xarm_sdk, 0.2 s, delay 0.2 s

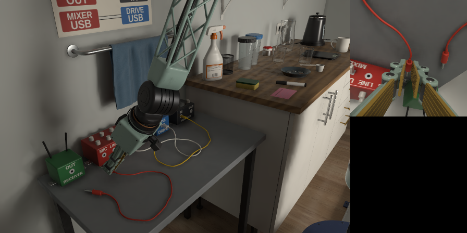R 670 -719 55, 16 -57 -81, 97 26 1, 13. Camera 1062 -55 584, -66 -62 -43, -67 74 -3
arm.set_servo_cartesian([669.7, -719.4, 54.7, 179.3, 35.9, 104.4])
arm.set_gripper_position(63)

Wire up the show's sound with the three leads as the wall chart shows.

arm.set_servo_cartesian([640.5, -731.5, 61.5, 180.1, 36.2, 91.4])
arm.set_gripper_position(0)
